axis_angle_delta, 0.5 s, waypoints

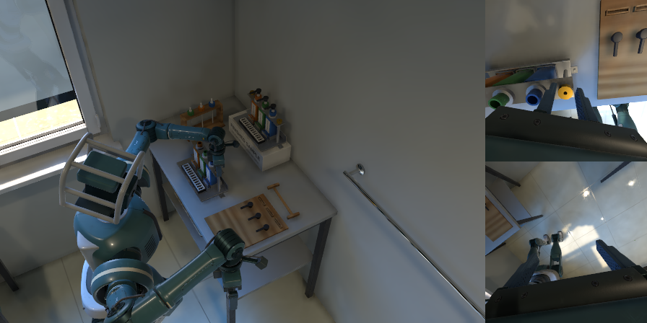R 362 -317 472, 0 0 -100, 0 -100 0, 110. L 413 425 148, 1 0 -100, -1 -100 0, 36. Base. Camera 282 -953 1640, 12 68 -72, 99 -16 1

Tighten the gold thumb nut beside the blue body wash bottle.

left position: 0.0 0.0 0.0; rotation: 0.00 0.00 1.00 34.8
base: 0.0 0.0 0.0
